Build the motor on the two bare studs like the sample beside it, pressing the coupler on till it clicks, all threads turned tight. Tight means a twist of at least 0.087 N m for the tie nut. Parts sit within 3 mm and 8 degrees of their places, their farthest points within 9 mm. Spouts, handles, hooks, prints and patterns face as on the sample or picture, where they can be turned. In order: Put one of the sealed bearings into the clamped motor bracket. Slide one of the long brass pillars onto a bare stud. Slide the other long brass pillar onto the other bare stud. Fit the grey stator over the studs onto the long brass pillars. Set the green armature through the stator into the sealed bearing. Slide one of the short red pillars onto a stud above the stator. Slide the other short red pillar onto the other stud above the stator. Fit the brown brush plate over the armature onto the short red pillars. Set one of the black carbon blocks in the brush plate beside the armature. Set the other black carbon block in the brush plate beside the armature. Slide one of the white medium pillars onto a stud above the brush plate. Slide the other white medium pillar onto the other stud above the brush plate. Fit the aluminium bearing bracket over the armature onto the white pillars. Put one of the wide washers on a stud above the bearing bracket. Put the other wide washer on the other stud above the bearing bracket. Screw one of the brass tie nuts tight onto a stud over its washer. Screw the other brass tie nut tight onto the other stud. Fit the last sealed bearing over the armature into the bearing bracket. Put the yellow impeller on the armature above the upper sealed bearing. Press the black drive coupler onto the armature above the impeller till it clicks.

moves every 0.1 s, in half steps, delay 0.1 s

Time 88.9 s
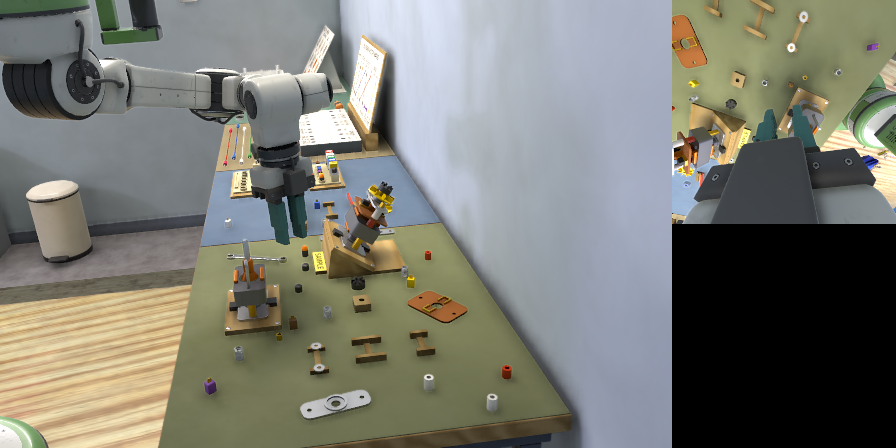C524 R477614484506600493425500434026e436565563

R601526446491492490500
R599528445491492490500e554516452
R599528447493490491500
R600528448493490491500
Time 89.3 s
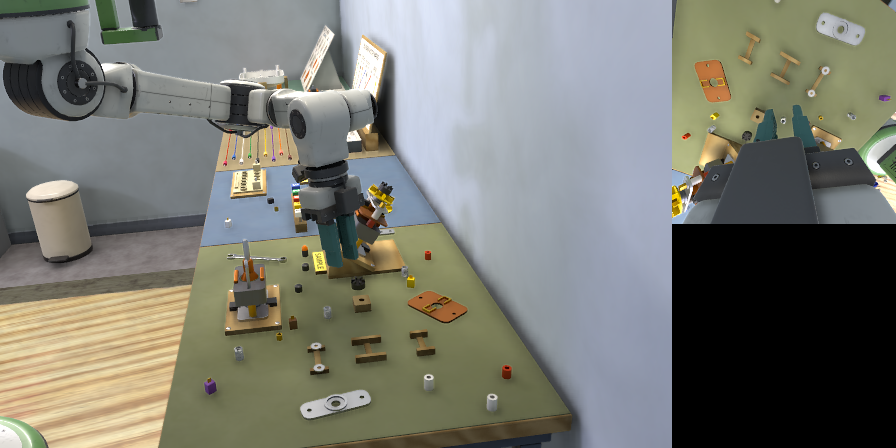C524 R499620472512598487430499429026e449570552

R599530447492492488500
R599532447492492488500
R599532447493490489500e544512439
R600534449493490489500e543508437
